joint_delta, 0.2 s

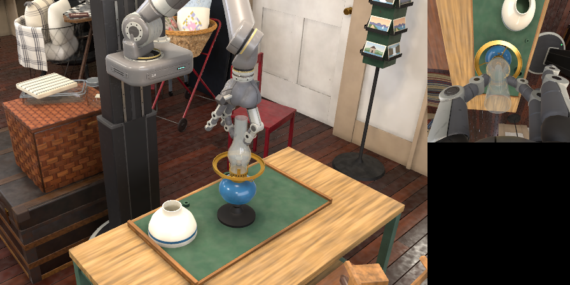R joints -28 45 -50 91 17 73 125, 648 -67 310, 0 0 -100, -100 -4 0, 32, tips 0 -30 175, 30 102 174, 0 25 177, -30 95 176. Torso joints 940. Camera 1496 -932 950, -65 59 -48, 66 75 2

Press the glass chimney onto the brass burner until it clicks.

R499499500498496505500485t500526491i500506496m500460481r500500500
